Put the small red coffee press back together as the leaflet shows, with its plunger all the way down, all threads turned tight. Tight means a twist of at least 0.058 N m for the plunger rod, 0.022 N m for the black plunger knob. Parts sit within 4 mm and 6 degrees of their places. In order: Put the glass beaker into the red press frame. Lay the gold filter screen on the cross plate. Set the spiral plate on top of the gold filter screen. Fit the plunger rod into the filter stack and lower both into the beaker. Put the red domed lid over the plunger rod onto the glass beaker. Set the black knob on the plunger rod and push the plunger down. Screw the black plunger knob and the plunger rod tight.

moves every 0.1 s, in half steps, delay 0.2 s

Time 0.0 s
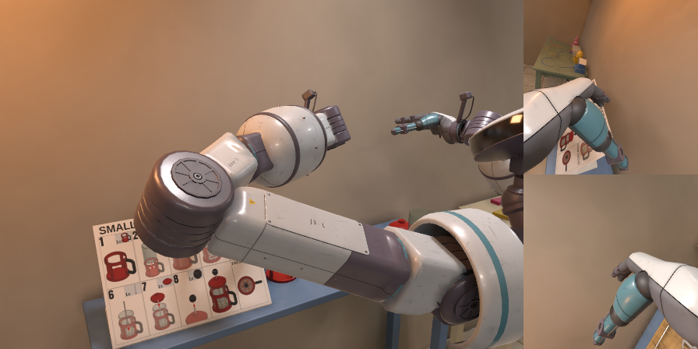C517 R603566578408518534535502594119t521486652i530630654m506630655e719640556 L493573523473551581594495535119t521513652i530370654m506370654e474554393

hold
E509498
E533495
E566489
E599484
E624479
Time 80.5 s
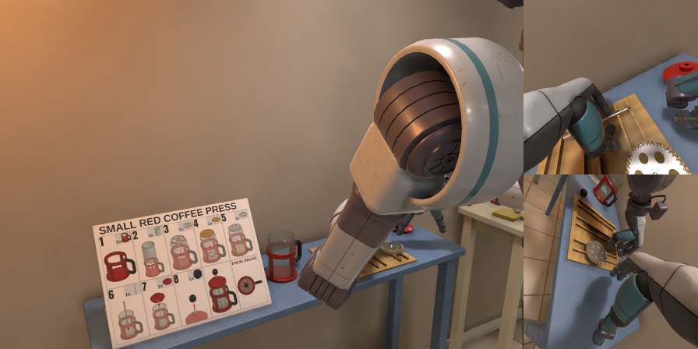C517 R633660599509594533401505513119t521486652i534629654m509630654e730604499 L583672602513599507546500411010t524463633i526421635m508446592e536628470

Lt499501502i499501503m500499503
Lt499501503i499501503
Lt499498501i500504501
Lt500495500i501505500
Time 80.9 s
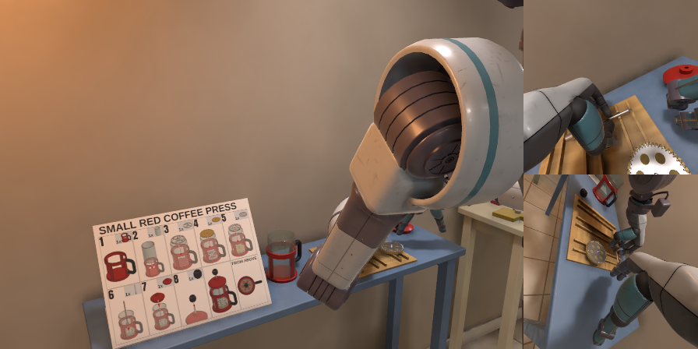C517 R633660599509594533401505513119t521486652i534629654m509630654e730604499 L583671601514599507546500411004t524460633i527425635m508446592e536628470

Lt500495500i500505500
Lt500496500i500505500
Lt500497500i500500499
Lt500496500i500499499
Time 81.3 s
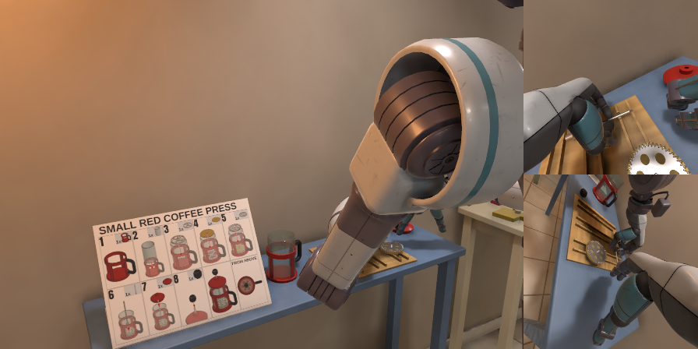C517 R633660599509594533401505513119t521486652i534629654m509630654e730604499 L582671602514599507546500411000t524455633i527430636m508446593e536628470

hold
Lt500496500
Lt500499499i500503499m500500499
Lt501496497i501507497m500500496
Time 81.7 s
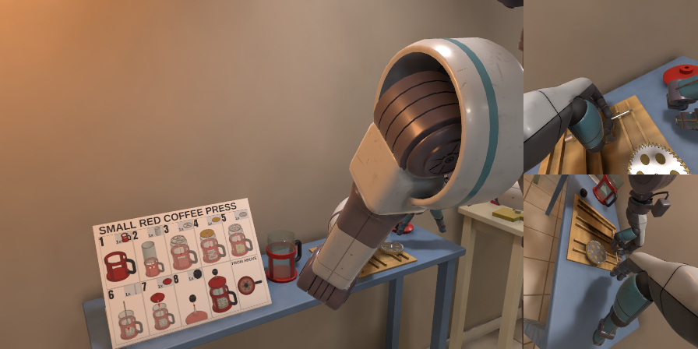C517 R633660599509594533401505513119t521486652i534629654m509630654e730604499 L583671601514599507546500411000t524451633i527429635m508445593e536628470

Lt502493495i502510495
Lm500500496
Rt500502501i500498501m500498500 L500496500t501491495m500500496
Ri500497501m500499500 L501480498502502496500m500500496
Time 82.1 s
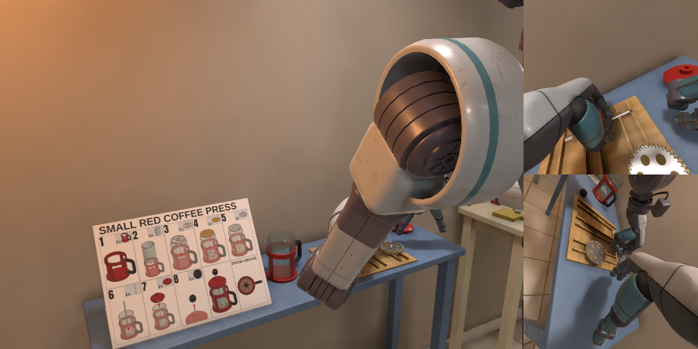C517 R633660599509594533401505513119t521486652i534629654m509630654e730604499 L582671602514599507546500411000t524451633i527431635m508445589e536628470

Rt500506502i500494502m500497501 L502464496504502491500m500500496
Rt500502500i500497500m500497500 L503450493506502481500m500500496
Rt500504501i500497500m500495500 L505446489509504473500e471508477
Rt500504500i500498499 L505440489511504468500m500500496e447498477
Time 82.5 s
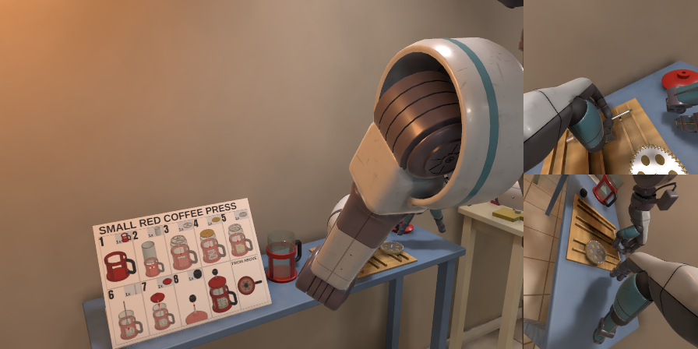C517 R633660599509594533401505513116t522490653i533625655m509628655e730604499 L583666601518598509545500410000t524451633i527431635m509445585e534629468

Rt500505501i500497500m500495500 L505440487512504466500e443496476
Rt500503500i500496500m500495500 L507442488513504464500e461504470
Ri500496500m500495500 L511452485511504463500m500499498e476514464
Ri500496500m500495500 L511458485513504464500
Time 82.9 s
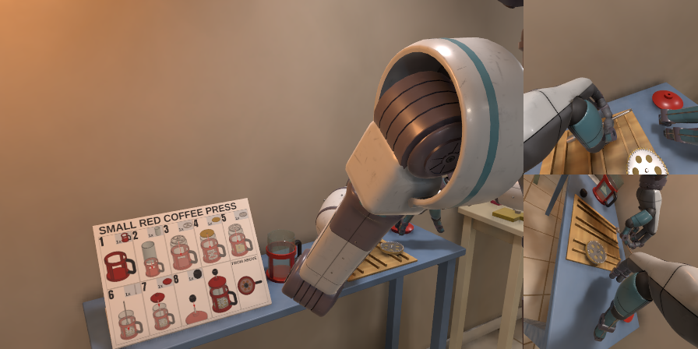C517 R633659599509594533401505513108t522494653i533621655m509623655e730604499 L585653599540590517542498409000t524451633i527431635m509445580e525629463

Ri500496500m500495500 L511460485513504464500
Rt500494499i500496500m500495500 L513470484513506464500
Rt500502500i500498500m500498500 L513476486514506462500
Rt500502500m500499500 L513482484513504464500
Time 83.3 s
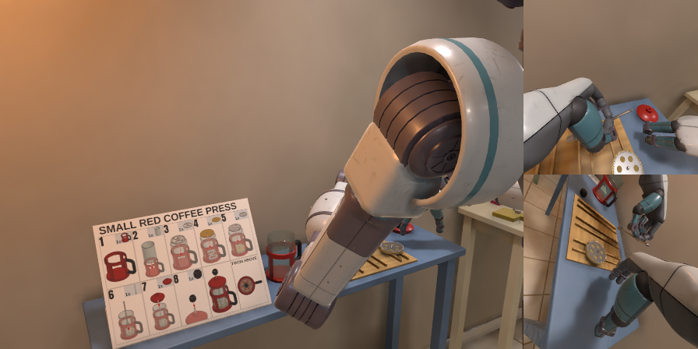C517 R633659599509594533401505513101t522495653i533616655m509616654e730604499 L589644596562575523538496408000t524451633i527431635m509444579e522633455

Rt500507500i500497500m500496500 L516486483513504464500
Rt500507499i500496500m500495500 L519490482513504464500
Rt500509500i500496500m500495500 L519494482513504464500
Rt500510500i500496500m500495500 L519496482513504464500
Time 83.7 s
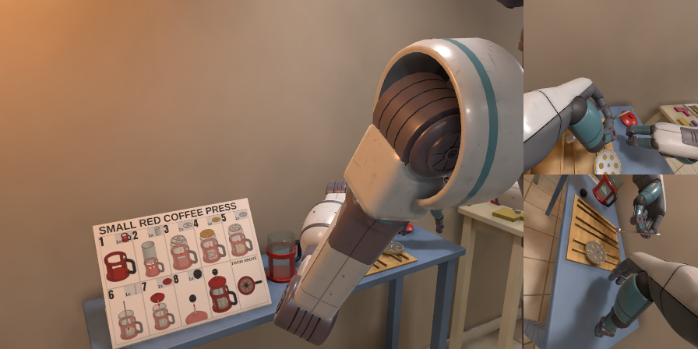C517 R633660599509594533401505513095t522498654i533613655m509613654e730604499 L593639593580554526534496406000t524451633i527431635m509444579e522637446

Rt500510500i500496500m500495500 L520496483514504462500e483502473
Rt500509500i500496500m500495500 L520496483514504462500e476496481
Rt500503500i500496500m500495500 L518496484513504464500e475494487
Rt500503500i501496500m500495500 L520498483512504466500e492502488
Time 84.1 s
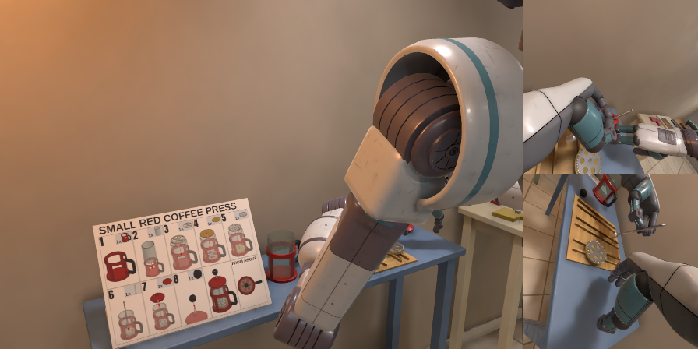C517 R633659599509594533401505513077t522510653i533608655m509606655e730604499 L598636589592529528530497405000t524451633i527431635m509444579e520638441

Rt500503500i501495500m500495500 L519498486511504468500e527516483
Ri500495500m500495500 L519496486511504468500e569532475
Rt499504500i500495500m500495500 L519494486511504468500e602540469
Ri500495500m500495500 L519496486511502474500e600534473
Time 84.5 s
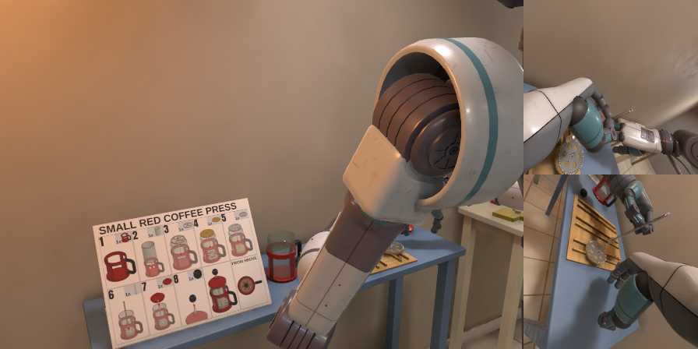C517 R632660599509594533401505513067t522514653i534603655m509600655e730604499 L602635586596504527527498404000t524451633i527431635m509444579e525641437

Rt500504500i500495500m500496500 L513496490508502482500
Rt500504500i500495500 L504496495505502489500
Rt500504500 L501500498
Rt500501500i500499500m500499500 L500502500501500498500
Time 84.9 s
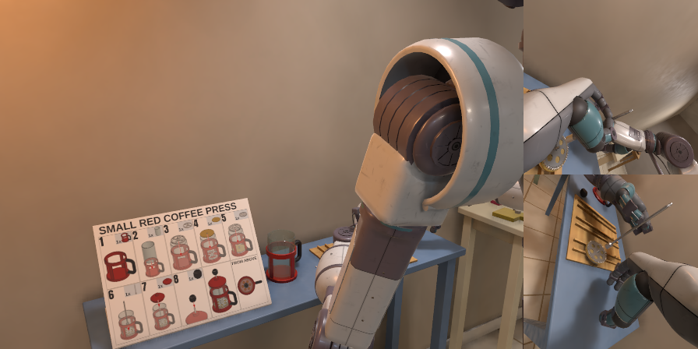C517 R633659599509594533401505513057t521518653i534596655m509595655e730604499 L605633583596486525525500403000t524451633i527431635m509444579e540646433

Rt500504499i500497499m500497499
Rt500501500i500499500m501500500
Rt500501500m500501500
Ri500501500 L501508498498500499500
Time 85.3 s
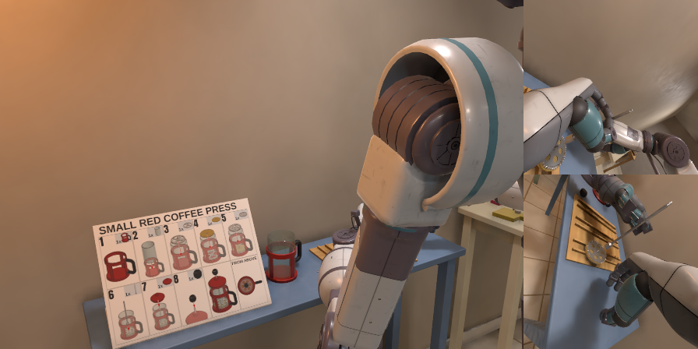C517 R633660599509594533401505513051t521522653i534593654m509593654e730604499 L605634583596485524525500403000t524451633i527431635m509444579e541646433

L501520498496500500500
L501528498
L498524499
L501516498
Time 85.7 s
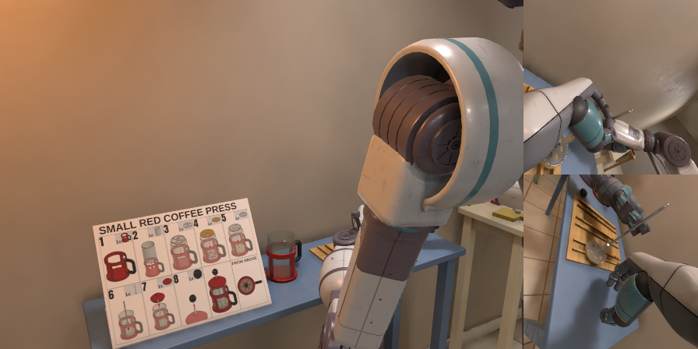C517 R633660599509594533401505513052t521521653i534594654m509594654e730604499 L605636583596485525525498403000t524451633i527431635m509444579e542646432

hold
hold
hold
L500502500
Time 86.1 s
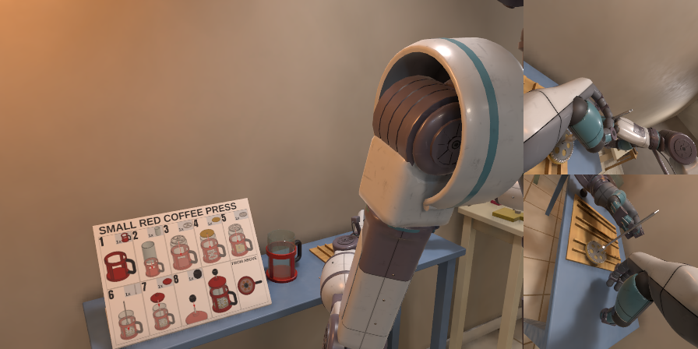C517 R633660599509594533401505513052t521521653i534594654m509594654e730604499 L605639583596485525525498403000t524451633i527431635m509444579e543646432

L500504500
L500506500
L500506500
L500506500
L500504500
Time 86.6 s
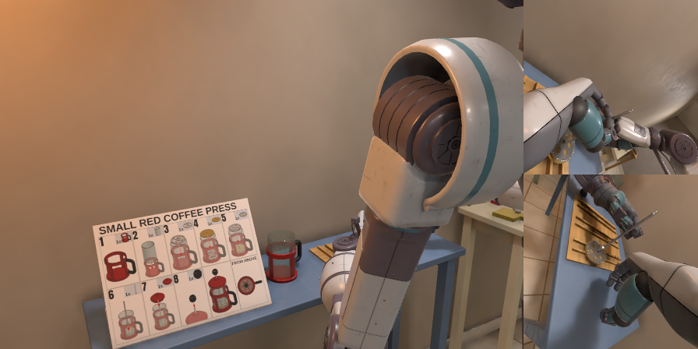C517 R633660599509594533401505513052t521521653i534594654m509594654e730604499 L605640583596486525525498403000t524451633i527431635m509444579e544647432

L500506500
L500506500
L500506500
L500504500
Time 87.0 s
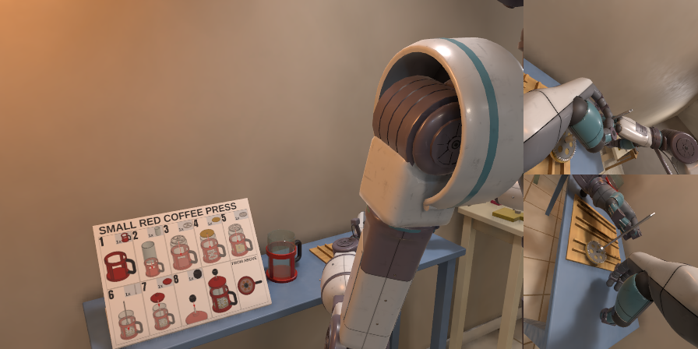C517 R633660599509594533401505513052t521521653i534594654m509594654e730604499 L605641583596485525525498403000t524451633i527431635m509444579e545647432

L500504500
L500506500
R500500500 L500500500
hold
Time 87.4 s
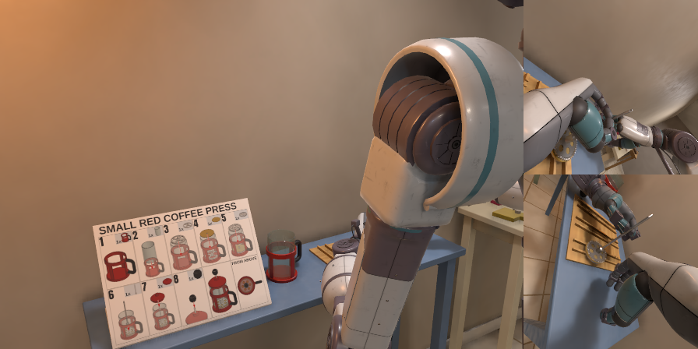C517 R633660599509594533401505513052t521521653i534594654m509594654e730604499 L605642583596485525525498403000t524451633i527431635m509444579e546647432

hold
hold
hold
hold
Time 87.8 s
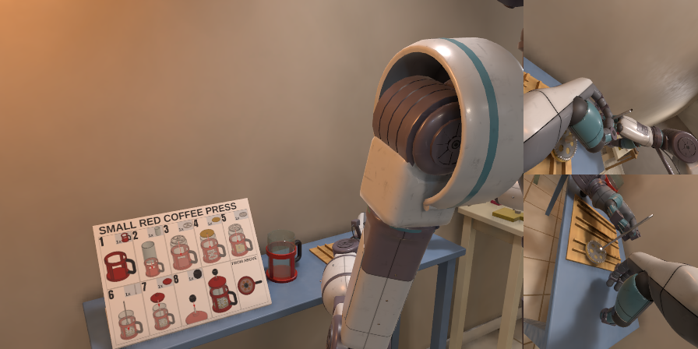C517 R633660599509594533401505513052t521521653i534594654m509594654e730604499 L605642583596486525525498403000t524451633i528431635m509444579e545647432

L498500499
L498502499500502500500
L499502502500514500500
L500502504500526500500
L498502506499530502500
L498502504499532502500
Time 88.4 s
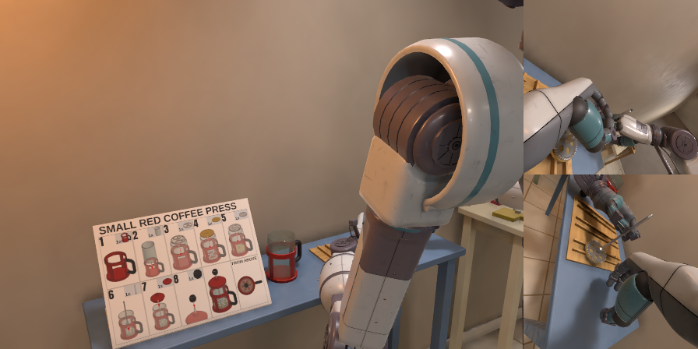C517 R633659599509594533401505513052t521521653i534594654m509594654e730604499 L605642583598485516516498401000t524451633i528431635m509444579e543645436

L498502504500534500500
L500502504500534500500
L500502504499532502500
L500502504499530502500
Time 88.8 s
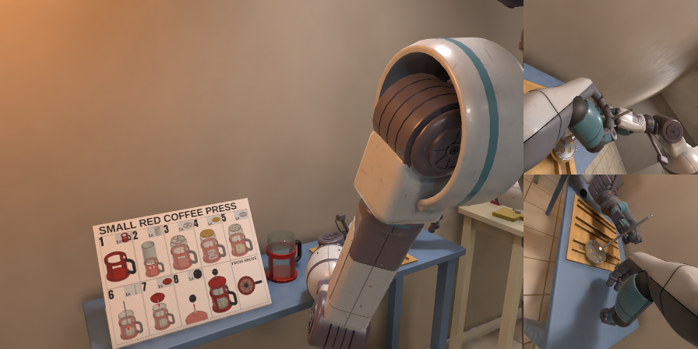C517 R633659599509594533401505513052t521521653i534594654m509594654e730604499 L605642582599485493492498400000t524451633i528431635m509444579e537640449

L499502502500520500500
hold
hold
hold
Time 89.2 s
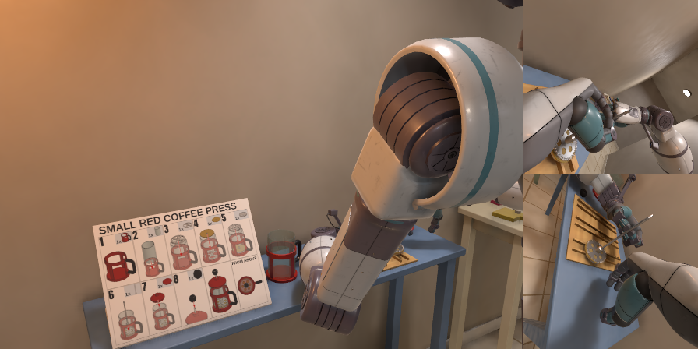C517 R633660599509594533401505513052t521521653i534594654m509594654e730604499 L605642582597485479478498402000t525451633i528431635m509444579e536636457

L499490502
R497498503t500501500i500499500m500499500 L499476502
R481494505496502505500t500504500 L494456498
R458490506492502509500t500502500 L487446495500496500500e469498485
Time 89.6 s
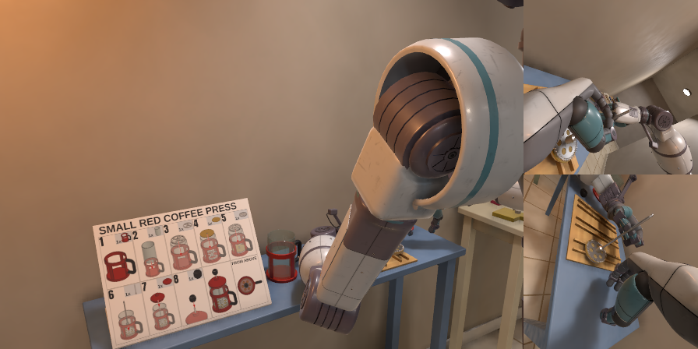C517 R632660599509594533401505513052t521522653i534594654m509594654e730604499 L605640582597485479478498402000t524451633i527431635m509444579e535636457

R433486509487504514500t500502500 L467448486500484500500
R414482513484506517500t500505499i500498500m500497499 L444452478500470500500
R402480515481508518500t500503500m500497500 L434460472500464500500
R400478516481508520500t500501500i500500501m500499500 L432458471501462498500
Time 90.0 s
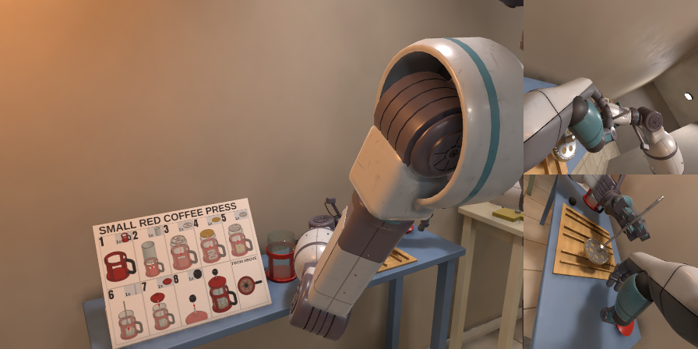C517 R619657601500597524401497516048t522525653i534592654m509593654e721607504 L599629580599486490489498401000t524450633i527431635m509444579e527638447

R399476518481506520500t500504500i500498500m500498500 L436460473501462498500
R401480519482506521500t500501500m500498500 L437464473498462499500
R399480518482508523500t500503500i500494500m500496500 L437462473500462500500e459502424
R402480515482508521500t500503500m500496500 L437462473501464498500e453494432
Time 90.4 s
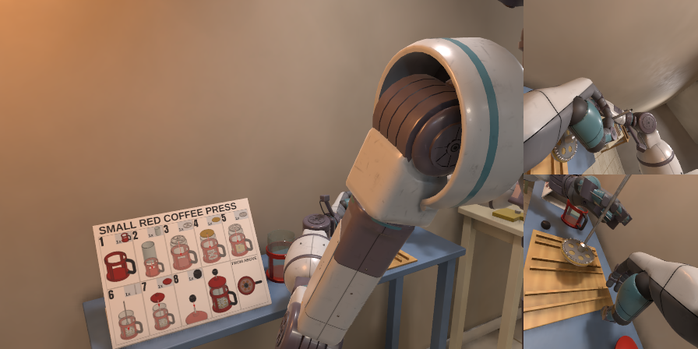C517 R597652604487599510404485522041t522529653i534590654m509590654e703610511 L585621576598487517517498402000t524450633i527431635m509444579e520641429

R418482513484506517500i500496500m500496500 L447470477501468498500
R437486510488504512500i500499500m500499500 L458476482501472498500
R449492509491504511500t500499500i500499500 L463482484501476498500e451480468
R465494505494502508500t500499500 L479486489500486500500e445474487
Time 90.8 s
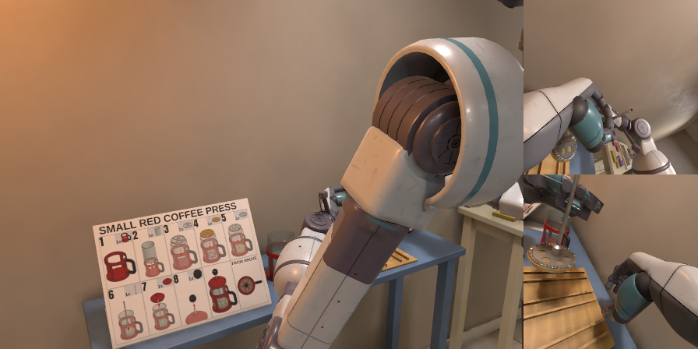C517 R579648606475597499407476529034t522531653i534586655m509586654e689611516 L572614572591486540540498409000t524450633i527431635m509444579e508638417

R484498502t500503500i500497500m500498500 L491492496500494500500e441468505
Rt500501500i500499500 Le451468514
R502500501t500503500i500498500m500499500 L502500501e464476513
Rt499499500i500501500 Le477484508
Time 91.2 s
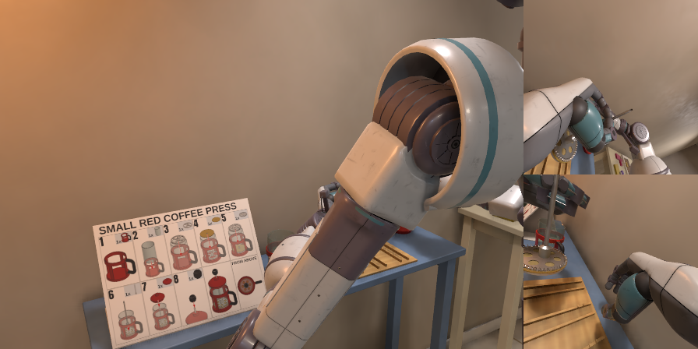C517 R574647607472596496408474530032t522532653i534584655m509585654e685612517 L569612571587486546547499412000t524450633i527431635m509444579e497632416

hold
Ri500501500
Lt501492496
Le492494503
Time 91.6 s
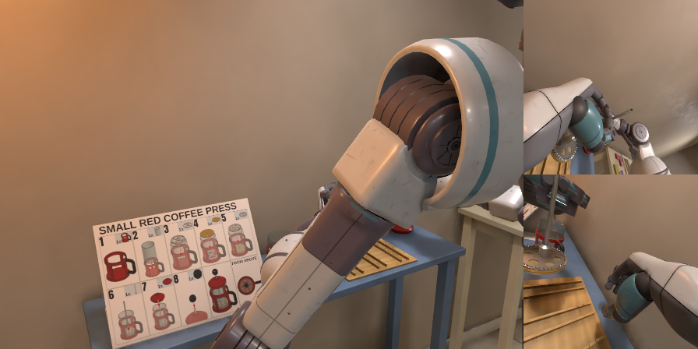C517 R574647607471596497408474530033t521532653i534584655m509585654e685612517 L569612571588486546547499412000t524450633i527431635m509444579e494630417

hold
hold
hold
hold
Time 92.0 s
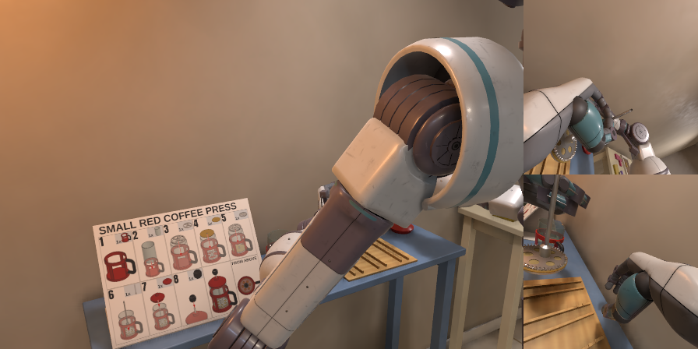C517 R574647607471596497408474530033t521531653i534584655m509585654e685612517 L569612571588486546546498411000t524451633i527431635m509444579e493630418

Le497500501
hold
hold
Le497498501
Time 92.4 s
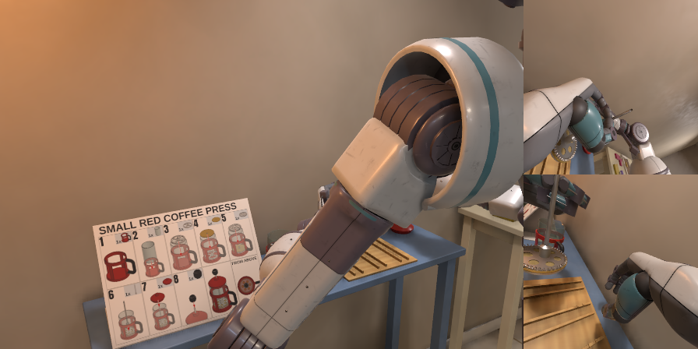C517 R574647607472596497408474530033t521531653i534584655m509585654e685612517 L569612571588486546546498411000t524451633i527431635m509444579e493630418

L499500502
hold
hold
Le498500499
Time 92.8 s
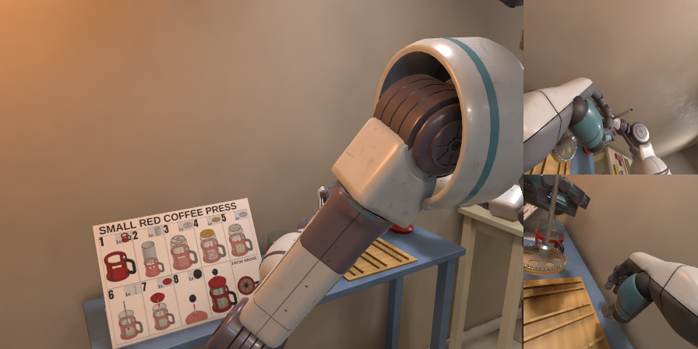C517 R574647607472596497408474530033t521531653i534584655m509585654e685612517 L569612571588486546546498411000t524451633i527431635m509444579e493629418

Le497500501
Le497500501
Le498500499
L498498499e498498499
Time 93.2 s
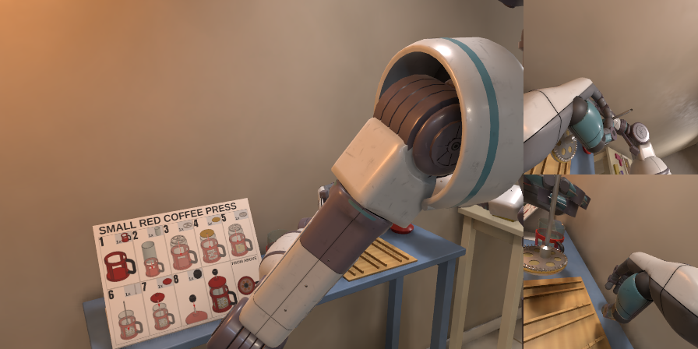C517 R574647607472596497408474530033t521531653i534584655m509585654e685612517 L569612571588486546546498411000t524451633i527431635m509444579e493629418

Le498498499
Le498500499
R494500499499502502500i500499500m500501500 L491496496500494500500e507508488
R481496503496502505500t500504500i500498500m500499500 L467484486500478500500e526522459
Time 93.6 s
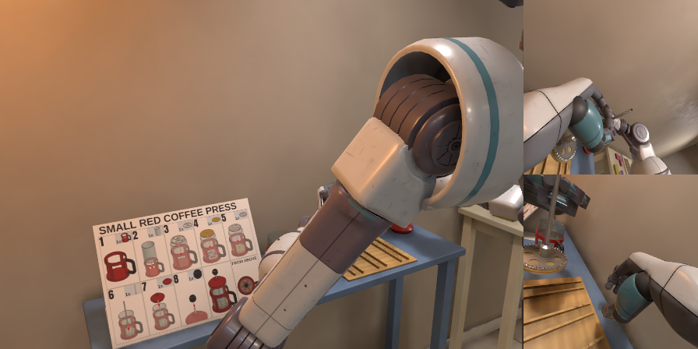C517 R574647607471596497408474530033t521531653i534584655m509585654e685612517 L569612571588486546546498411000t524451633i527431635m509444579e493629418

R474494504495502507500t500501500i500499500m500500501 L441474475500464500500e549538432
R481496503m500499500 L416470467501450498500e573552409
Rm500499500 L399464461503442497500e595558404
L395462460505442498500e610556410
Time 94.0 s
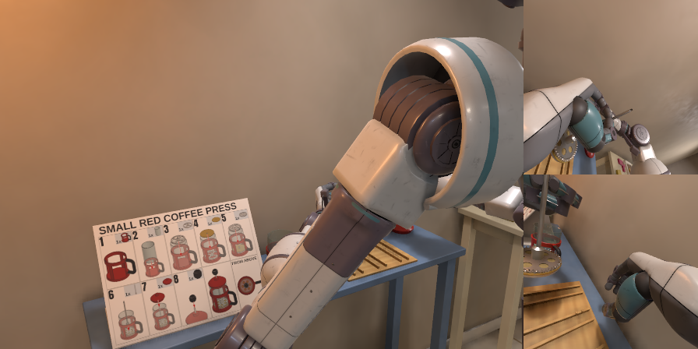C517 R570647608468595494410472532031t521533653i534583655m509585655e682612518 L564611569582488556556497417000t524450633i527431635m509444579e498633410

R503496499500500500500 L417478465503452499500e608548435
R500504500 L432494476500460500500e613544455
L430500477498460499500e619540461
L430498477501460498500e625534473
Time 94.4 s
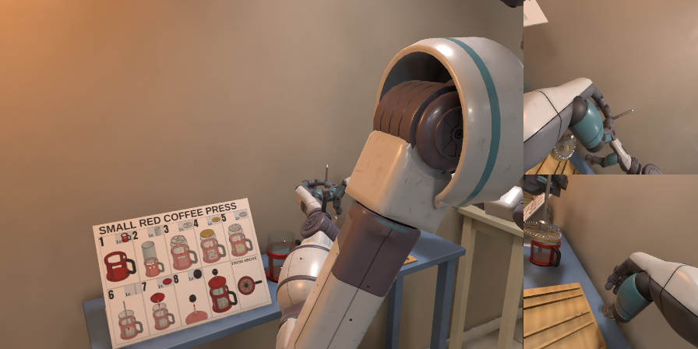C517 R571647607468595494410472532031t521533653i534583655m509584654e682612518 L544606562557486581582499442000t524450633i527431635m509444579e518643395

L431498473501460498500e629530483
L431500473500460500500e633526494
L432502476500460500500e631520504
L435500479502462501500e628514515
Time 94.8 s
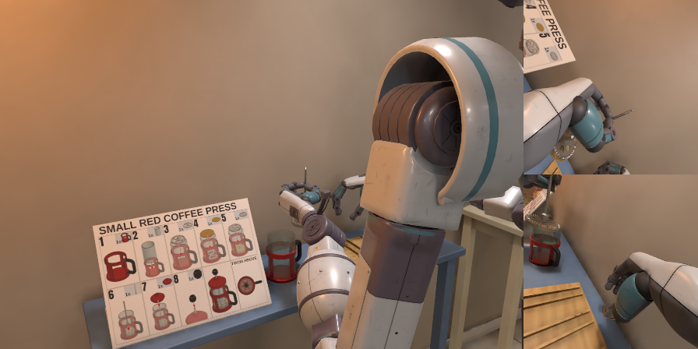C517 R570647607468595494410472532031t521532653i534583655m509584654e681612518 L528605557533487594594498467000t524450633i527431635m509444579e541649390

L445502481501466498500e614508522
L460502487501474498500e583504520
L475498494500484500500e545500517
L488498497500492500500e520500509
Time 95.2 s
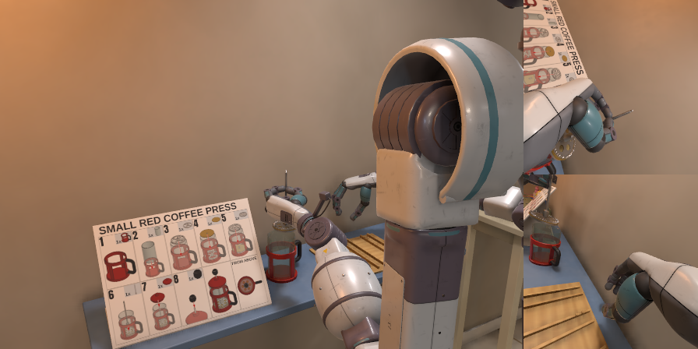C517 R570647608468595494410472532031t521532653i534583655m509584654e682612518 L515605553510486598599498489000t524450633i527431635m509444579e561650393

L496502498e509500504
Le504500502
hold
hold
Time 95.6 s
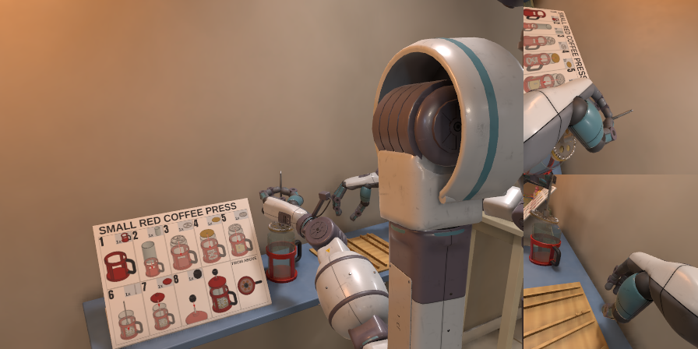C517 R570647608468595494410472532031t521532653i534583655m509584654e681612518 L513605553507486599600498493000t524450633i527431635m509444579e564650394

hold
R501502498
hold
hold
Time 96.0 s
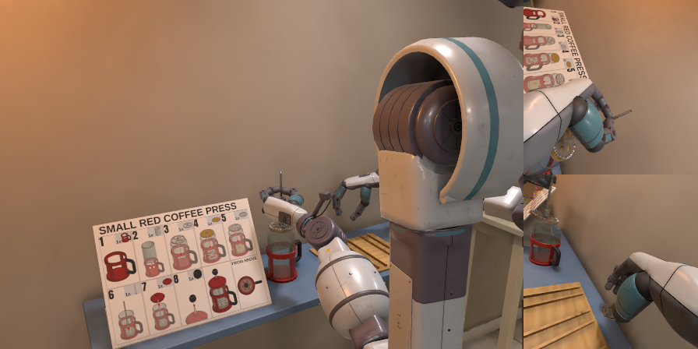C517 R570647607468595494410472532031t521532653i534583655m509584654e682612518 L513605553507486599600498493000t524450633i527431635m509444579e564650394

hold
R499496502 L500496500
R499494502e504504506 L499494502e494506504
R499494502e509516510 L499494502e490514504
R500500500e514528513 L500500500500500500500e483522504
Re514534517 Le475530507
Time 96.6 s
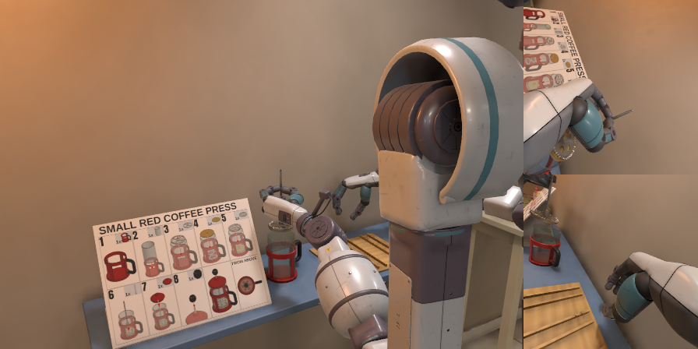C517 R570646608468595494410472532031t521533653i534583655m509584654e682613519 L513605553507486599600498493000t524450633i527431635m509444579e563651395

Re516538520 Le472534510
Re513542521 L500494500502500501500e469540511
R500496500e513544521 L500496500e470542513
R500496500e509540519 Le472542514
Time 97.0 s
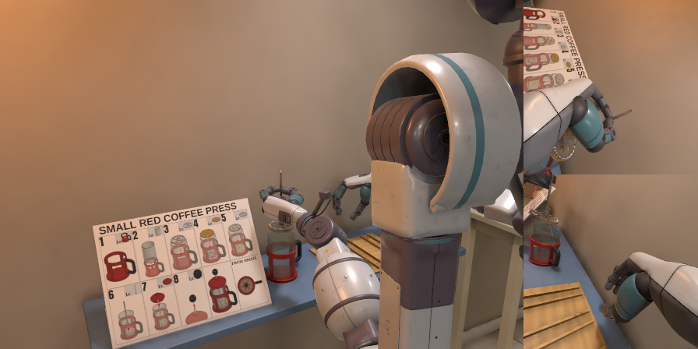C517 R570647608469595494410472532031t521532653i534583655m509584654e685621522 L513605553507486599600498493000t524450633i527431635m509444579e557658396

R500498500e506536516 L500498500e475538513
R499498502e505528515 L500498500e479532513
R500502500e502522510 L500502500t501493497i502510495e487524510
R501504498e502514505 L500502500e493514506
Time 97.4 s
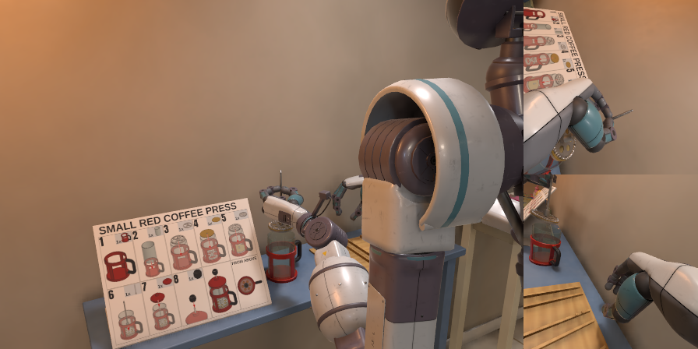C517 R570646608469595495410472532031t521532653i534583655m509584654e687629526 L513605553507486599600498493000t524450633i527431635m509444579e552666399

R500502500 L500502500e497504501
Le501500498
hold
R501504498
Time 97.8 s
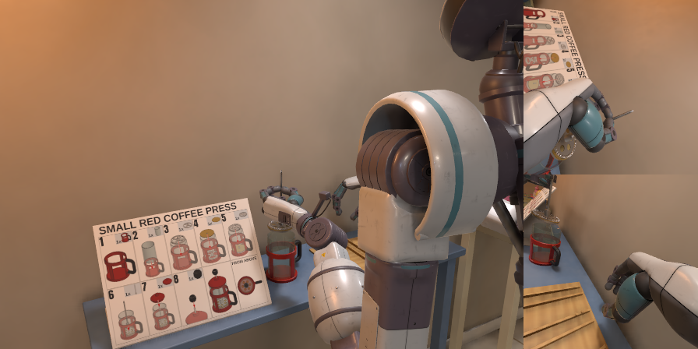C517 R570646608468595495410472532031t521532653i534583655m509584654e687631527 L513605553507485599600499493000t525451633i528431635m509444579e551668400

hold
hold
L506506502498500506500e492498494
L511512505496500514500e482498490
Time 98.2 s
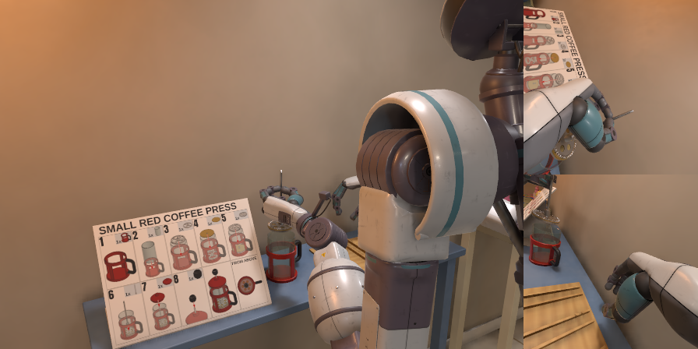C517 R570646608468595494410472532031t521532653i534583655m509584654e687631526 L513605553507485599600499493000t525451633i528431635m509444579e551668399

L515516506498500521500e469496485
L516522509499502523500e461494484
L514520508498502521500e467494486
L509522504498500514500e479496487
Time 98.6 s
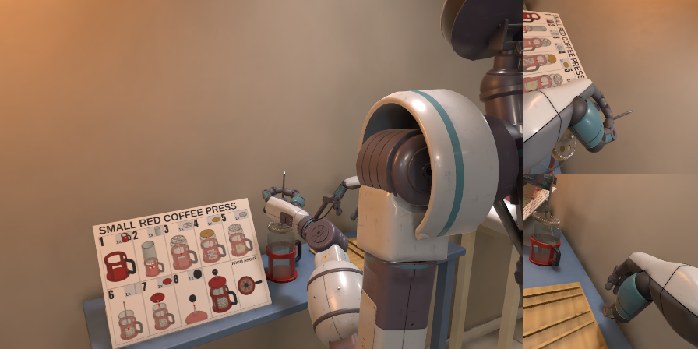C517 R571647608468595494410472532031t521532653i534583655m509584654e687631526 L516608554508488599599509493000t525451633i528431635m509444579e545667397

L506520501
L502518501
L504512502500502500500
L504508502
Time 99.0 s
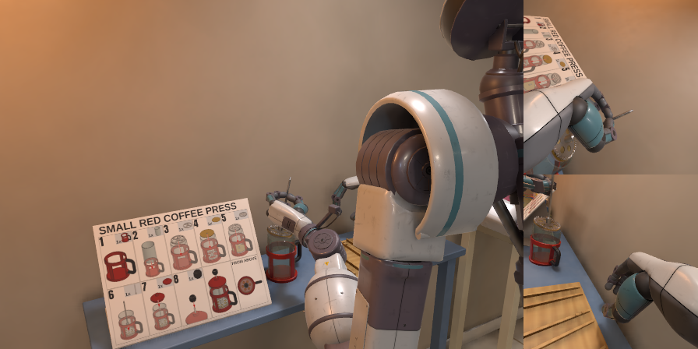C517 R570647608468595494410472532031t521532653i534583655m509584654e687631526 L517612555509489599598518493000t525451633i528432635m509444579e544667395

L506506502
L506506502
L504506502
L502508501501500498500
